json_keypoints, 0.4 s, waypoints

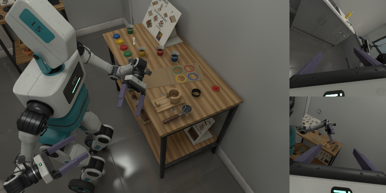R 241 -281 280, 66 75 -7, 73 -62 29, 128. L 407 -31 231, -8 -93 -36, -53 -27 81, 128. Base. Camera 620 -649 1104, -13 63 -77, 99 15 -4
{"right": {"points": [161.9, -371.2, 288.2, 186.8, -235.6, 258.5, 295.2, -327.0, 301.0]}, "left": {"points": [416.8, 80.3, 274.2, 368.6, -51.2, 290.5, 446.3, -11.2, 171.1]}, "base": [0.0, 0.0, 0.000]}

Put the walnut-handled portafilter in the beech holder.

{"right": {"points": [162.0, -371.4, 288.0, 186.8, -235.8, 258.4, 295.3, -327.2, 300.9]}, "left": {"points": [430.6, 7.9, 273.3, 402.2, -126.7, 242.5, 448.0, -31.4, 139.0]}}
